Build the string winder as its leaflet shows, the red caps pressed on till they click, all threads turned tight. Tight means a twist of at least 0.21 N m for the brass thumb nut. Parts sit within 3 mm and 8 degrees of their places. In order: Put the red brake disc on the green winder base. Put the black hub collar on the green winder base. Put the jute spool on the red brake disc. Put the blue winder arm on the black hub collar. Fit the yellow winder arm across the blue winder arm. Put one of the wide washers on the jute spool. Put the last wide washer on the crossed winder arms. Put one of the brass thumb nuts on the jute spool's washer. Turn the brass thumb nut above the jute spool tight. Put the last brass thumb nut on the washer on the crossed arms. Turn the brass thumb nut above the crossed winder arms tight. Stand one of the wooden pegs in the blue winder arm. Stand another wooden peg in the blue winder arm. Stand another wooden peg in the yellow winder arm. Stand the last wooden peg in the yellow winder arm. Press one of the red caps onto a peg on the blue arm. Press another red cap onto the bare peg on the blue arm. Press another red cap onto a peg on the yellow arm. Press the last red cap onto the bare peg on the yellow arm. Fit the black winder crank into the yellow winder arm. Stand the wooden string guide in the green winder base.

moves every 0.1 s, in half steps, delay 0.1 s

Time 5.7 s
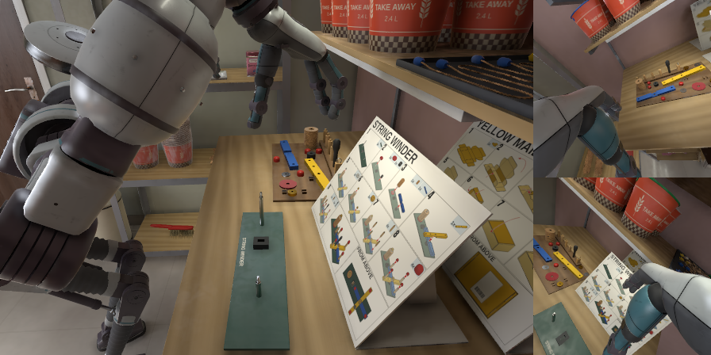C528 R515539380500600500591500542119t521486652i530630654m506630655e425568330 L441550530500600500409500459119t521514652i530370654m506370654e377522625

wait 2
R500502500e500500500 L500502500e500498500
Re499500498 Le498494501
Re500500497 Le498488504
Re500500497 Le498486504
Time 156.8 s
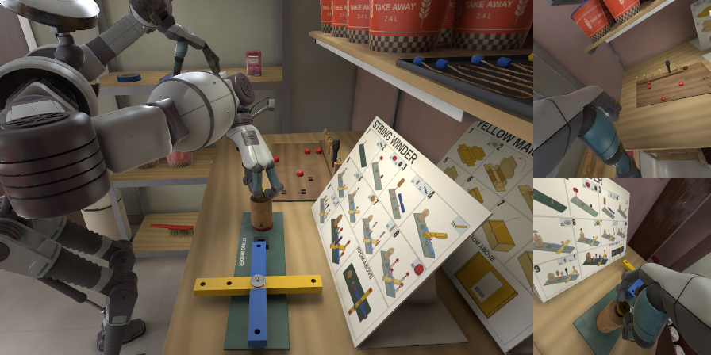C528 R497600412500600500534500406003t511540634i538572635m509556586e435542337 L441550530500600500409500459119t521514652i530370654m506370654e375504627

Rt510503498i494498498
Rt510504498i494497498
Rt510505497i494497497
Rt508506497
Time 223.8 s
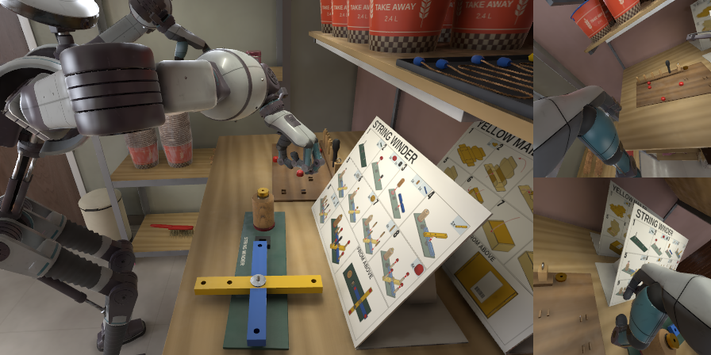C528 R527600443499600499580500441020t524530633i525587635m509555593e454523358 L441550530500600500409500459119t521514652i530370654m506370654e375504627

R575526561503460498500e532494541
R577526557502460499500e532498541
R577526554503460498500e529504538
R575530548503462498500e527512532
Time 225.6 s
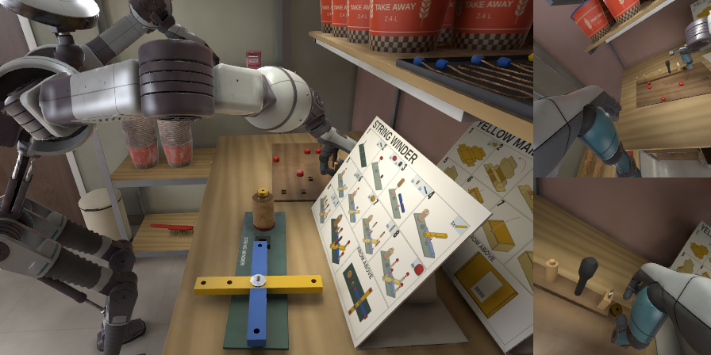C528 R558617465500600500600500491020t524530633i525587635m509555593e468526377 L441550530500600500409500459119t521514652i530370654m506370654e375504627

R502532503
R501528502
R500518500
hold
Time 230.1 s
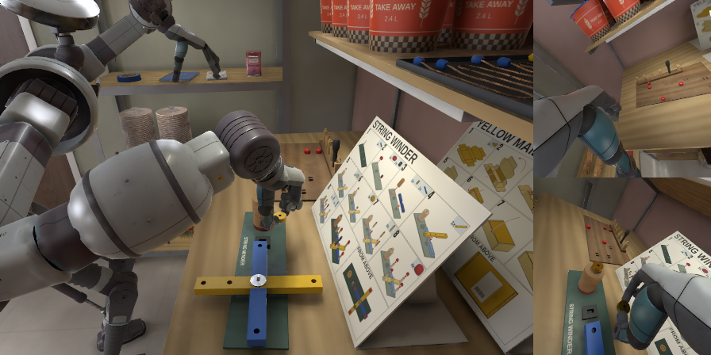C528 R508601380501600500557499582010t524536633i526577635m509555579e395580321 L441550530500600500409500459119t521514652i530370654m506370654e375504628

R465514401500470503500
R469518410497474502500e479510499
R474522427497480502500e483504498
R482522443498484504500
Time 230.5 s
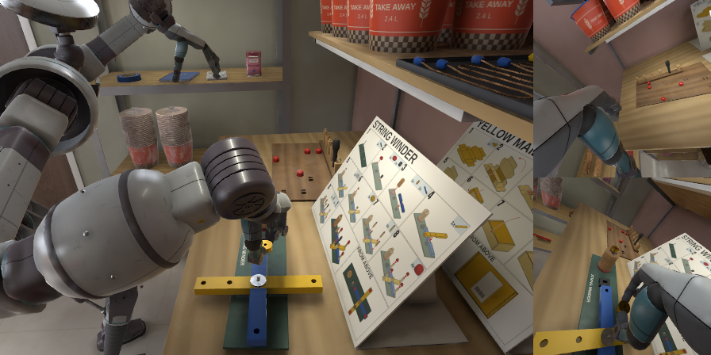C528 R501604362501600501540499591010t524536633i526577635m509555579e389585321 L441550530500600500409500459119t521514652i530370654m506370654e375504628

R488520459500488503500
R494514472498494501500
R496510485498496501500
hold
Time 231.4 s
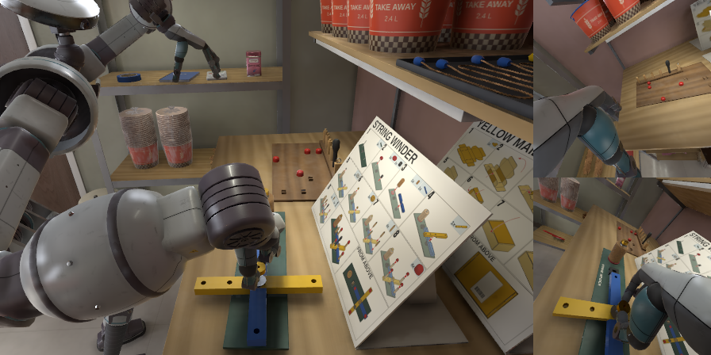C528 R499608355499600500535500594010t524536633i526577635m509555579e388585322 L441550530500600500409500459119t521514652i530370654m506370654e375504627

hold
R498500501
R497504502
R497508502
R498510501
R500510500
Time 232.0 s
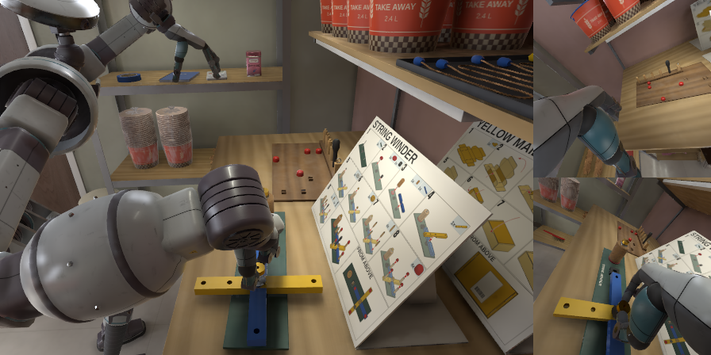C528 R499609356499600500535500594010t524536633i526577635m509555579e388586322 L441550530500600500409500459119t521514652i530370654m506370654e375504627

R500512500
R500512500
R500510500
R500510500
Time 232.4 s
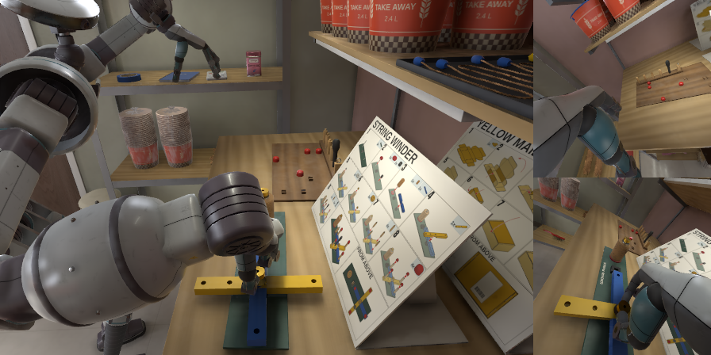C528 R499611356499600500535500594010t524536633i526577635m509555579e387587322 L441550530500600500409500459119t521514652i530370654m506370654e375504627

R500510500
R498498501
hold
hold
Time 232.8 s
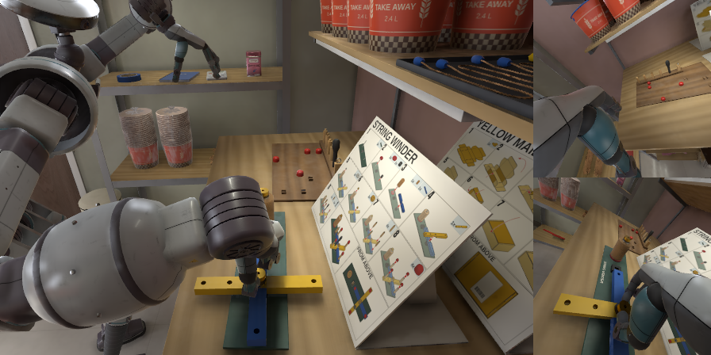C528 R499612356499600500535500594010t524536633i526577635m509555579e387587322 L441550530500600500409500459119t521514652i530370654m506370654e375504627

hold
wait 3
R498502501
R498506501
R498508501
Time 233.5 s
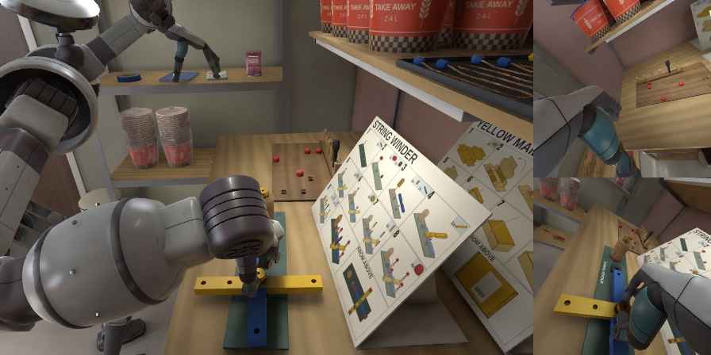C528 R499612356499600500535500594009t524536633i526577635m509555579e387587322 L441550530500600500409500459119t521514652i530370654m506370654e375504627

R500500500
hold
hold
R498500501
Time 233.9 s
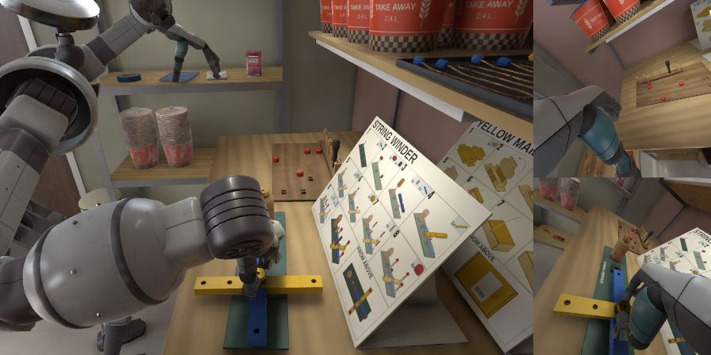C528 R499612356499600500535500594010t524536633i526577635m509555579e387587322 L441550530500600500409500459119t521514652i530370654m506370654e375504627

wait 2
R498500501500520500500
R499500498500540500500
R497500500500556500500
R498500497499564498500
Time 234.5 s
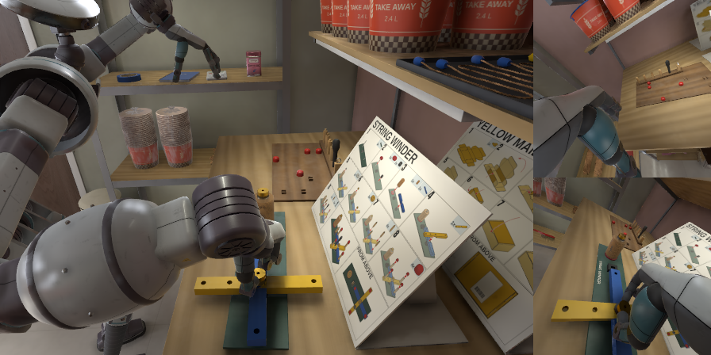C528 R499612355499600500552501586010t524536633i526577635m509555579e382591322 L441550530500600500409500459119t521514652i530370654m506370654e375504627

R498500497500568497500
R497500500500570497500e448516502
R497500500502570499500
R496498498499570498500
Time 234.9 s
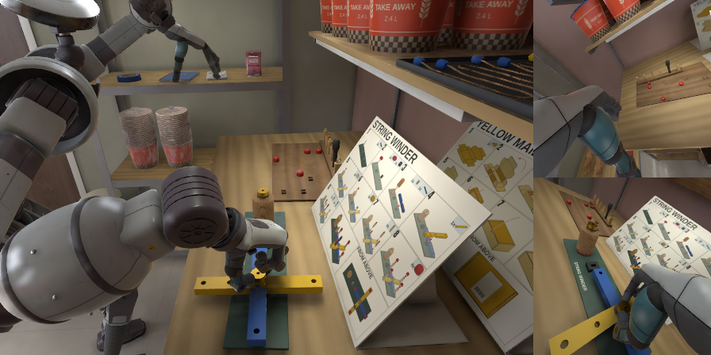C528 R499612355499600500586501551009t524536633i526577635m509555579e372594323 L441550530500600500409500459119t521514652i530370654m506370654e375504627

R496498498499570498500
R496500498499570498500
R497498500499570498500
R497498500499570498500
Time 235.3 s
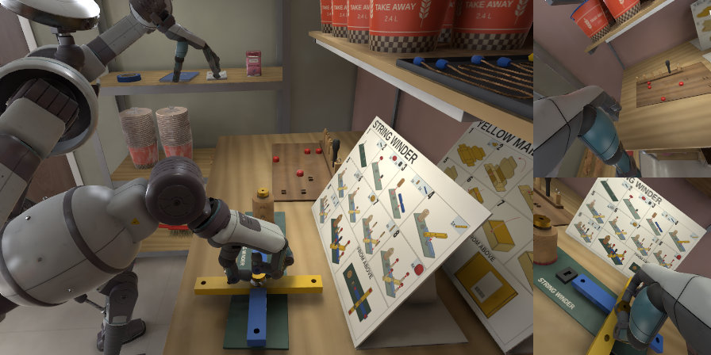C528 R498612355499600500600501502009t524536633i526577635m509555579e369595323 L441550530500600500409500459119t521514652i530370654m506370654e375504627

R496498498500570500500
R496498501500570500500e526484495
R496498501499570498500
R496498501499570498500
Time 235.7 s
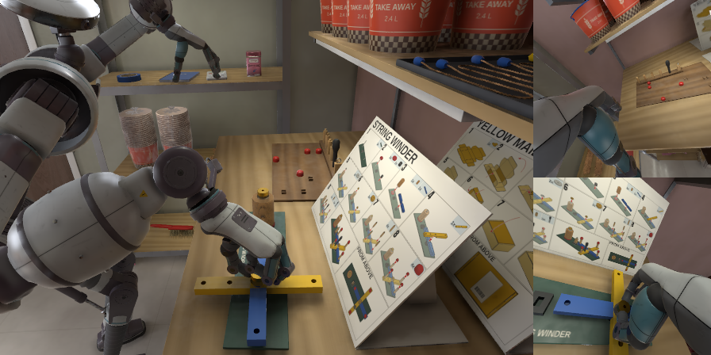C528 R498612355500600501588501453010t524536633i526577635m509555579e374593322 L441550530500600500409500459119t521514652i530370654m506370654e375504627

R496498501498570501500
R496498501498570501500e565466496
R497498502498570501500
R497498502498568501500e569446495
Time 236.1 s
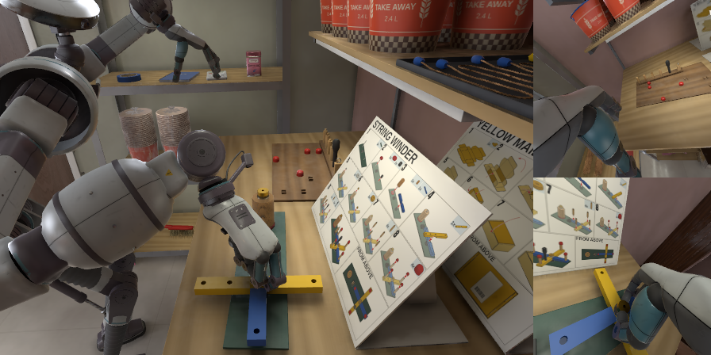C528 R497612355501600501554500416010t525536633i526577635m509555579e386588322 L441550530500600500409500459119t521514652i530370654m506370654e375504627

R497498500500558503500e560428492
R497498500500544503500e543424490
R498498501498526501500
hold
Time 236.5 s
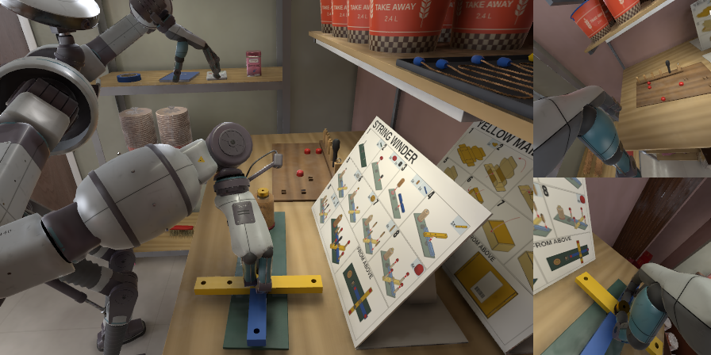C528 R497612355501600500519500402010t525536633i526577635m509555579e396575321 L441550530500600500409500459119t521514652i530370654m506370654e375504627

hold
hold
R497496500
hold
R499494498
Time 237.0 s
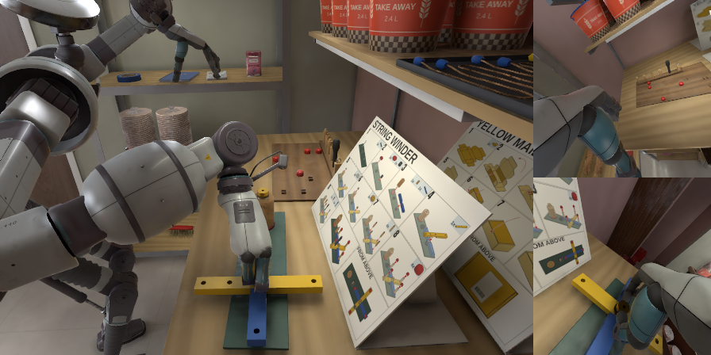C528 R497612355500600500517499401010t525536633i526577635m509555579e396575321 L441550530500600500409500459119t521514652i530370654m506370654e375504627

Re499494498
hold
hold
hold
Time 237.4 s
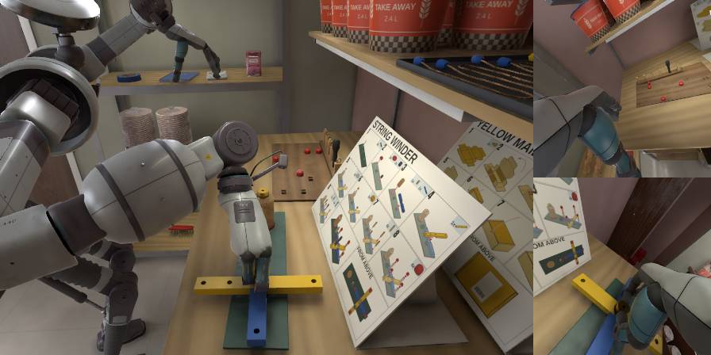C528 R497612355500600499517499401010t525536634i526577636m509555579e396574320 L441550530500600500409500459119t521514652i530370654m506370654e375504627

R497494500
hold
hold
R500498500
R500500500
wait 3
Rt501503499i501498499m500500502
Rt500498500i500504500m500500503
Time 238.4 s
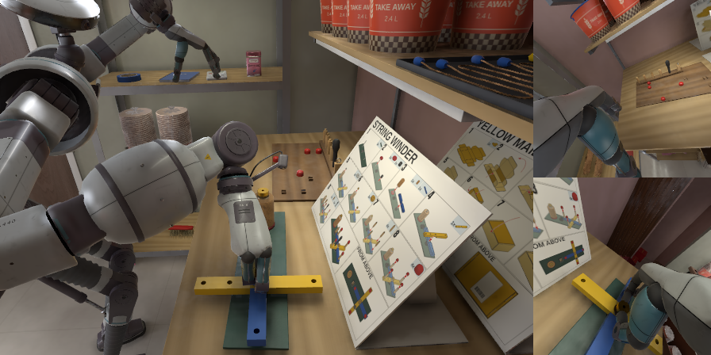C528 R497612355500600500517500401010t525535633i527577636m509555579e396574320 L441550530500600500409500459119t521514652i530370654m506370654e375504627

Rt499498500i502505500m500500504
Rt493499500i506503500
Rt488501500i511498500m500500503
Rt485504500i513494500
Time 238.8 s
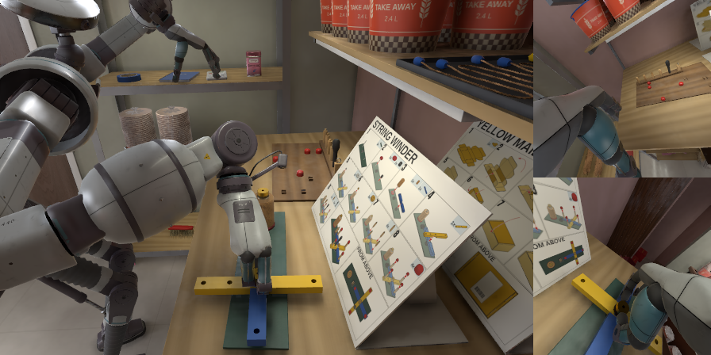C528 R497612355500600500517500401013t519534634i533581636m509555583e396574320 L441550530500600500409500459119t521514652i530370654m506370654e375504627

Rt490505500i509494500m500500502
Rt497506499i503493499m500500502
Rt503508499i497492498
Rt506509498i495491497
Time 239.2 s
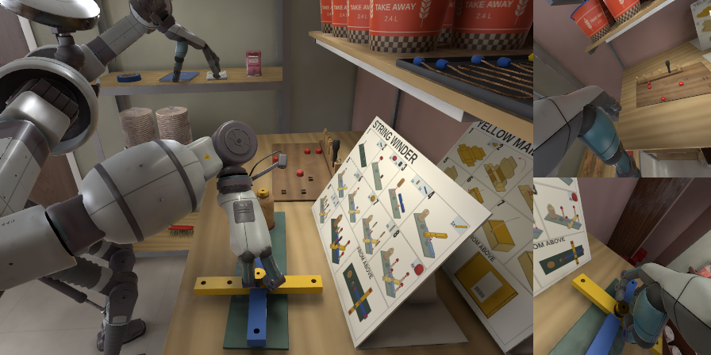C528 R497612355500600500517500401003t510540633i541573635m509555586e396574320 L441550530500600500409500459119t521514652i530370654m506370654e375504627

Rt506506499i495494498m500500501
Rt506504499
Rt507503499i495496498
Rt508503498i494496497
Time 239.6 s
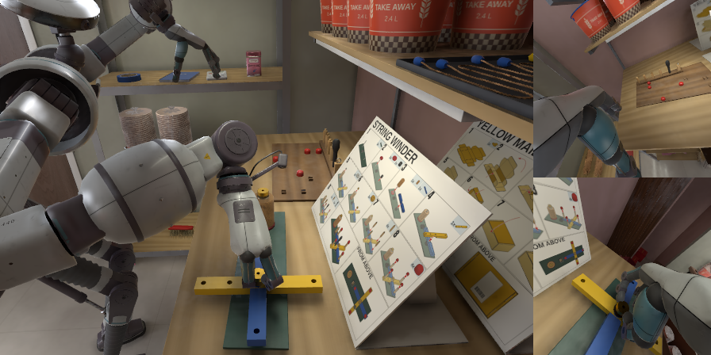C528 R497612355500600500517500401003t513540634i538573636m509555586e396574320 L441550530500600500409500459119t521514652i530370654m506370654e375504627

Rt509503498i494496497
Rt509504498i493496497
Rt509505497i494495497m500500501
Rt509506497i495495497
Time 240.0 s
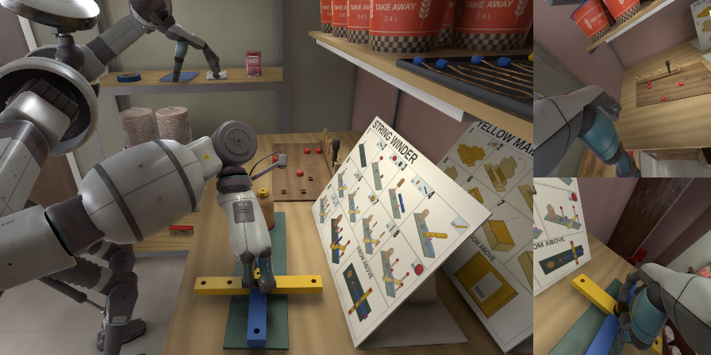C528 R497612355501600500517500401008t520537634i530576636m509555587e396574320 L441550530500600500409500459119t521514652i530370654m506370654e375504627

R500502500i497494497
Rt503499499i498501499
Rt502498500i499504500
Rt500497500i500505500
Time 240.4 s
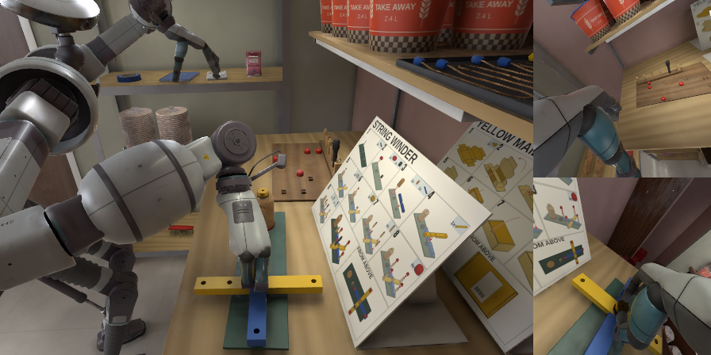C528 R497612355501600500517500401011t524535634i526578636m509555587e396574320 L441550530500600500409500459119t521514652i530370654m506370654e375504627

Rt496498500i504503500
Rt490500500i509499500
Rt486503500i513495500
Rt487505500i511494500
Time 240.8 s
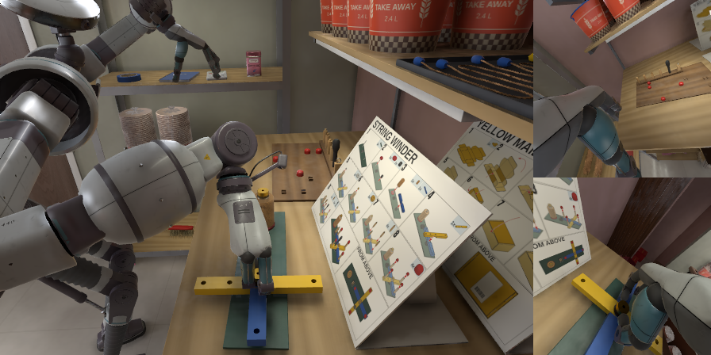C528 R497612355500600500517500401013t515534634i535580636m509555587e396574320 L441550530500600500409500459119t521514652i530370654m506370654e375504627

Rt494506499i506494499
Rt501508499i499493498
Rt506509498i496491497
Rt507506499i495493498
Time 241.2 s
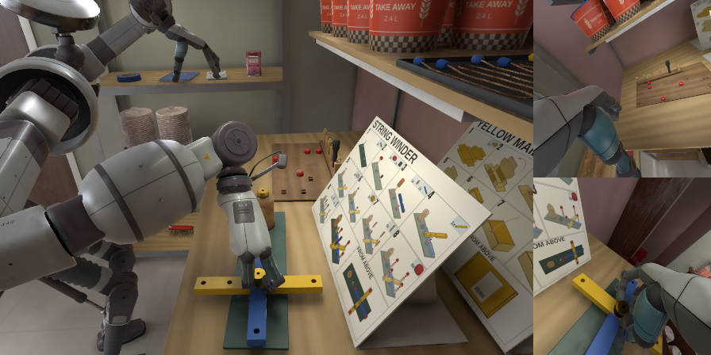C528 R497612355500600500517500401002t511541633i540572635m509555587e396574320 L441550530500600500409500459119t521514652i530370654m506370654e375504627

hold
Rt506504499i495495498
Rt507503498i495496497
Rt509503498i494496497
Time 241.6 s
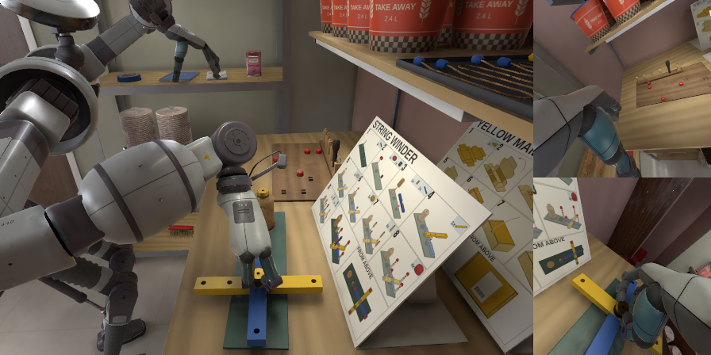C528 R497612355501600500517500401003t513540634i537573636m509555587e396574320 L441550530500600500409500459119t521514652i530370654m506370654e375504627

Rt509503498i493496497
Rt510504498i494496497
Rt509505497i494495497
Rt508506497
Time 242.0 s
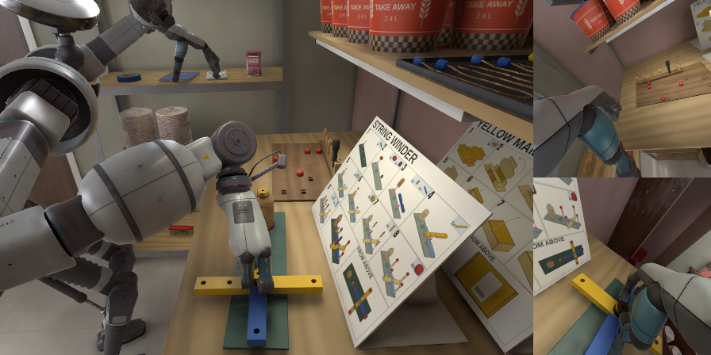C528 R497612355501600500517500401008t521537634i530576636m509555587e396574320 L441550530500600500409500459119t521514652i530370654m506370654e375504627

Rt504499500i497500500
Rt502498500i499503500
Rt502497500i500505500
Rt499498499i502503499
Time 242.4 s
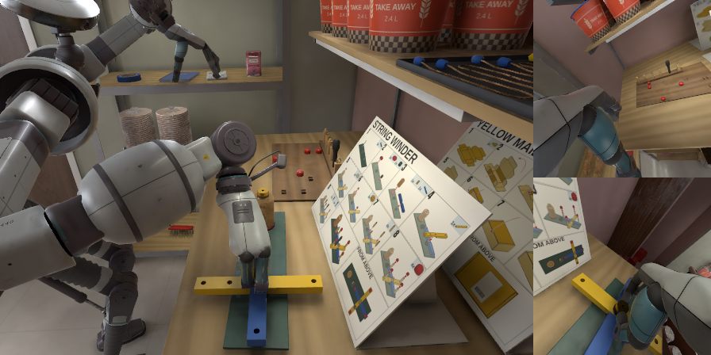C528 R497612355501600500517500401013t524534634i527579636m509555587e396574320 L441550530500600500409500459119t521514652i530370654m506370654e375504627

Rt493500499i507501499
Rt487502500i512497500
Rt486504500i513494500
Rt491505500i508494500
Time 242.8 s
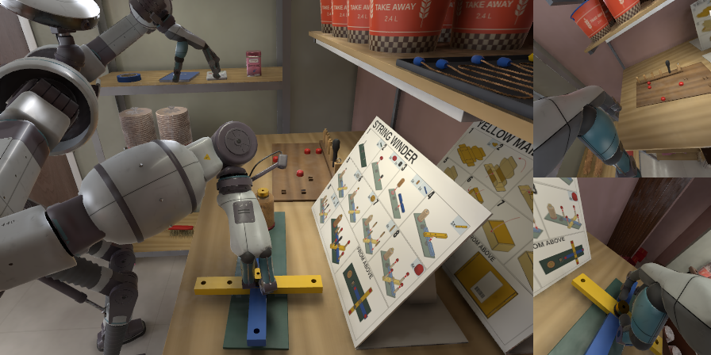C528 R497612355500600500517500401011t513535634i538578636m509555587e396574320 L441550530500600500409500459119t521514652i530370654m506370654e375504627

Rt498507499i501493499
Rt504509499i496492498
Rt506509499i495491498
Rt506505499i496494498
